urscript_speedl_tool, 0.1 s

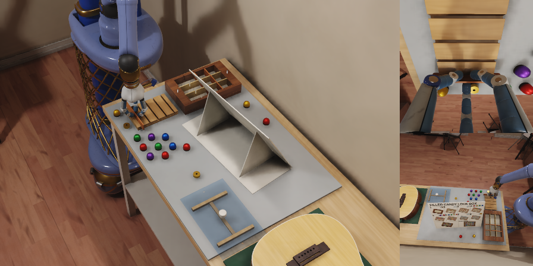R -255 1392 1397, 0 100 0, 2 0 -100, 17, tips 0 -16 146, 15 9 147, -14 9 147. Base. Camera 1441, 0 73 68, 100 0 0

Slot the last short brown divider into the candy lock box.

speedl(in_tool([0.000, 0.000, 0.000, 0.00, 0.00, 0.00]), a=5)
rq_move(231)
set_thumb([0.000, 0.021, 0.000])
set_index([-0.035, -0.015, 0.000])
set_middle([0.029, -0.019, 0.000])
set_base([0.000, 0.000, 0.00])
